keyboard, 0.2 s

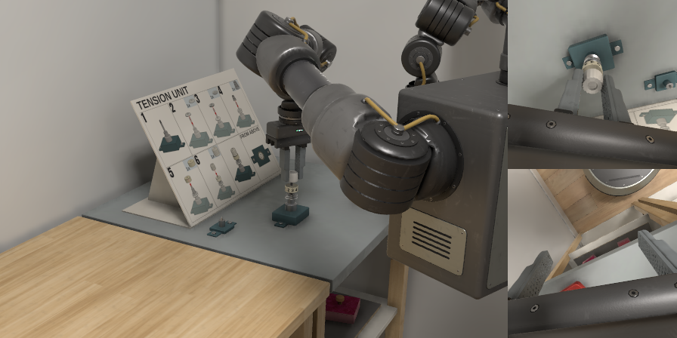R 346 446 1336, 14 99 -2, -73 9 -67, 110. L 88 531 1488, 0 100 0, -87 0 -49, 25. Camera 637, 0 33 94, 100 -1 0

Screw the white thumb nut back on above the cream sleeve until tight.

L> f4 x8
